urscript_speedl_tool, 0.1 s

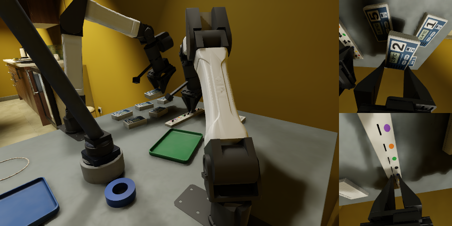R 83 269 713, 19 95 24, -73 -3 69, 15. L -54 198 803, 30 91 30, -62 -5 78, 50. Camera 1094, -1 36 93, 100 4 0

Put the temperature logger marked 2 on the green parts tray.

speedl(in_tool([0.009, -0.009, -0.005, 0.04, 0.04, -0.01]), a=5) # right
rq_move(204) # right
speedl(in_tool([0.000, 0.000, 0.000, 0.00, 0.00, 0.00]), a=5) # left
rq_move(120) # left
